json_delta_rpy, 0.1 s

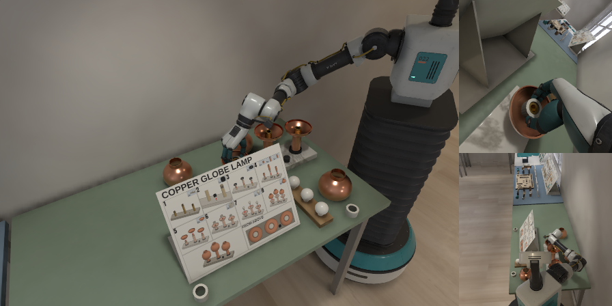R 472 -572 114, 0 1 -100, 89 -45 0, 35, tips 16 21 124, 23 71 125, 6 71 125, -10 41 58, -21 40 53. Base. Camera 1245 -203 857, -69 -35 -64, -42 91 -5

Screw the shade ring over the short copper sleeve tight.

{"arm": {"position": {"x": -0.6, "y": 0.2, "z": 0.0}, "rotation": {"roll": -0.1, "pitch": -0.1, "yaw": -10.7}, "grip": 0.21, "little": {"little_x": -0.5, "little_y": 1.0, "little_z": -0.7}}}
